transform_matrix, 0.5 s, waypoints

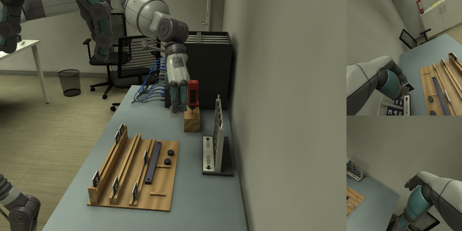R 605 -339 1339, 0 0 -100, 100 0 0, 119, tips 21 -14 152, 30 130 154, 6 130 155. L 750 100 1028, 3 -2 -100, -32 95 -2, 0, tips 21 -47 153, 30 -66 154, 6 -68 154. Base. Camera 808 -720 1433, -7 88 -47, 100 8 0
right matrix: 0.000 1.000 -0.001 0.605 1.000 0.000 -0.003 -0.339 -0.003 -0.001 -1.000 1.339; gripper: 0.119; thumb: 0.021 -0.014 0.152; index: 0.030 0.130 0.154; middle: 0.006 0.130 0.155
left matrix: -0.949 -0.315 0.029 0.750 -0.316 0.949 -0.017 0.100 -0.022 -0.025 -0.999 1.028; gripper: 0.000; thumb: 0.021 -0.047 0.153; index: 0.030 -0.066 0.154; middle: 0.006 -0.068 0.154
base: 0.000 0.000 0.000

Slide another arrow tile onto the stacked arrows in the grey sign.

right matrix: 0.000 1.000 -0.001 0.605 1.000 0.000 -0.003 -0.339 -0.003 -0.001 -1.000 1.340
left matrix: -0.609 -0.792 0.045 0.822 -0.793 0.609 -0.009 0.099 -0.020 -0.041 -0.999 1.046; thumb: 0.023 -0.059 0.148; index: 0.029 -0.058 0.151; middle: 0.007 -0.063 0.152
